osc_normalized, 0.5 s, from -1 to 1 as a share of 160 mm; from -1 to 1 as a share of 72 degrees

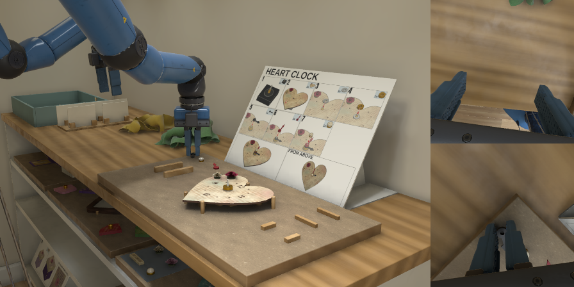R 630 -85 40, 1 1 -100, 59 -81 0, 14. L 602 213 191, 6 -5 -100, -35 -94 3, 94. Base. Camera -329 -886 384, 77 58 -25, 60 -80 -1

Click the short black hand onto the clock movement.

[-0.237, -0.290, 0.272, -0.009, -0.136, 0.032, 1.00, 0.000, 0.000, 0.000, 0.000, 0.000, 0.000, -1.00, 0.000, 0.000, 0.000]
